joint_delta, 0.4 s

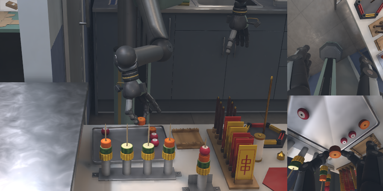R joints 29 4 84 98 -44 -105 -128, 374 -626 126, 31 -2 -95, 7 100 0, 28, tips 0 -24 145, 23 85 142, 0 22 146, -23 84 143. L joints 113 -2 -115 93 -63 21 -85, 481 -61 280, 0 0 -100, 0 -100 0, 126, tips 0 76 145, 23 -74 147, 0 -74 147, -23 -74 147. Torso joints 839. Base. Camera 1195 -1807 855, -52 75 -41, 82 57 2

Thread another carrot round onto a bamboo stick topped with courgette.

R552651382336544491565485t500509498i500500500m500487496r500500500 L500501500502500499500500 B500500500
